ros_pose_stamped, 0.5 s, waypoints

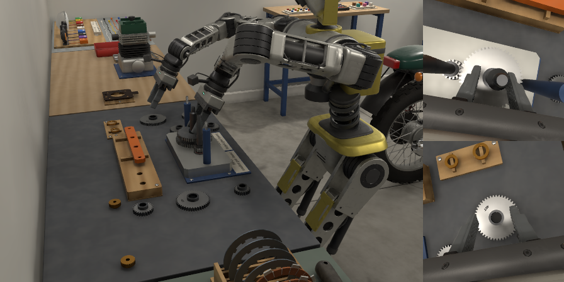R 510 -328 73, 50 1 -86, 1 -100 -1, 51. L 427 -38 85, 51 2 -86, 3 -100 0, 41. Base. Camera 710 1248 648, -23 -88 -42, -97 26 -1
right_pose: {position: {x: 0.5102, y: -0.3282, z: 0.0729}, orientation: {x: -0.965, y: -0.006, z: -0.261, w: 0.005}}
right_gripper: {position: 0.0510}
left_pose: {position: {x: 0.4269, y: -0.0383, z: 0.0852}, orientation: {x: -0.965, y: -0.015, z: -0.262, w: 0.004}}
left_gripper: {position: 0.0408}
base: {forward: 0.0000, left: 0.0000, turn_left: 0.000}

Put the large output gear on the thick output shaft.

right_pose: {position: {x: 0.5100, y: -0.3282, z: 0.0727}, orientation: {x: -0.965, y: -0.006, z: -0.261, w: 0.005}}
left_pose: {position: {x: 0.4180, y: -0.0377, z: 0.1004}, orientation: {x: -0.966, y: -0.023, z: -0.257, w: 0.008}}
